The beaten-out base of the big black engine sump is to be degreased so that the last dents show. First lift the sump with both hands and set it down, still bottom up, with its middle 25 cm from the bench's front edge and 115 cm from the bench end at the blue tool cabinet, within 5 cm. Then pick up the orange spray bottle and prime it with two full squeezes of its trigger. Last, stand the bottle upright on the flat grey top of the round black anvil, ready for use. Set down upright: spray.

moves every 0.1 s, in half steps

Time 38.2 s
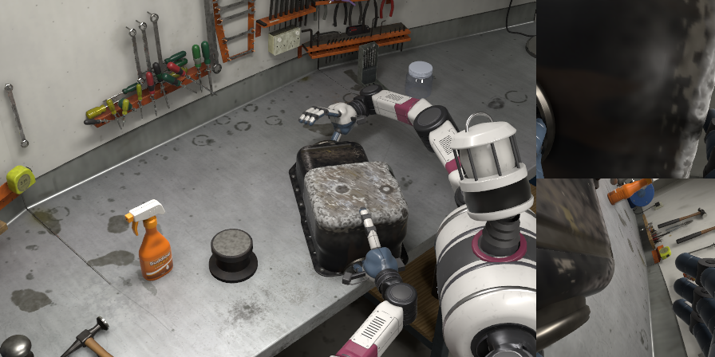C540 R525839699422511439471407521087t500446645i523550647m500550647r477550647e604811666 L551838592473505596498400505125t500576644i523423644m500434648r477425644e524833469

R502474501t500502499 L499472502m500513503r500524507
R504458502500502500500 L501456503499502502500
R508446502498504499500t500506500 L501446503i500528507m500513503r500525507
R510446503t500509501 L501440503497502501500
R508460502499504497500t500510501 L500452504498502499500
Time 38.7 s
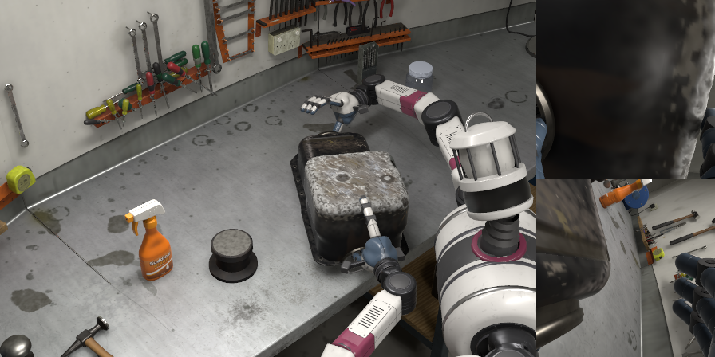C540 R526830700421510439471406521091t500442644i523550647m500550647r477550647e608807667 L551828593475505597499400505123t500575645i523424645m500435648r477425645e522826470

R505472503t500511501 L500466504498502499500
R504482500498504499500t500512501 Lt500466507i500526507m500511503r500524507
Rt500513501 Lt500470507i500525507m500510503r500522507
Lt500472507i500524507m500509503
Rt500514502 Lt500474507i500523507m500509503r500521507
Rt500514502
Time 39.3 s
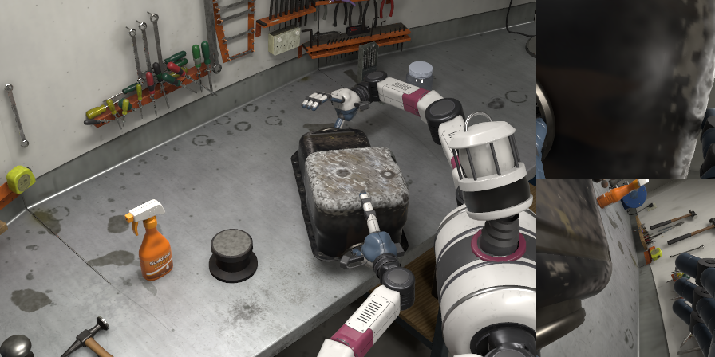C540 R527828700421510440472406521089t500444644i523550647m500550647r477550647e610806667 L550826593476505597499400505125t500576645i523424645m500434648r477425645e521823470

R504490500501504498500t500515501 L500488500t500470507i500525507m500512503r500524507
R509486505501506498500t500515501 L498484504498502499500t500467507i500527507m500514503r500526507
R521480511498512499500 L495476509499506497500t500466507
R535472519498516499500t500515500 L492470514499510497500t500468507m500512503r500524507
R546468525498518499500 L489466519498514499500t500470507i500525507m500510503r500523507
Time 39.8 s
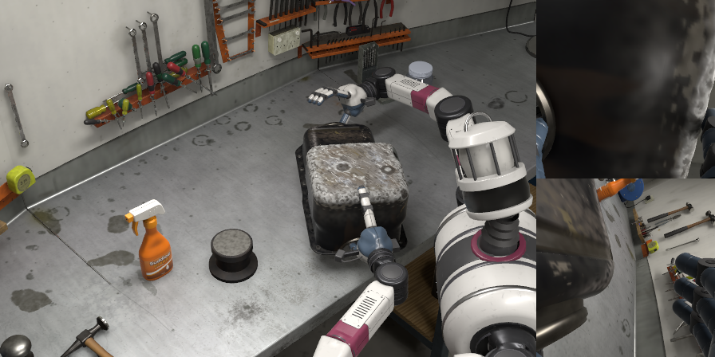C540 R532825704417511445473406522087t500446645i523550647m500550647r477550647e616804667 L549822595482505598500400505124t500576645i523424645m500435648r477425645e520819469

R554470527498520499500t500515500 L486468522498516499500t500472507i500524507r500522507
R557476529498522499500t500515500 L484474525499518497500t500473507m500509503
R560480528498524499500t500515500 L483480527499518497500t500474507i500523507
R560484528497524501500 L484484530499518497500m500510503
R563488527497524501500t500515500 L484488530499518497500t500473507i500524507m500512503r500523507
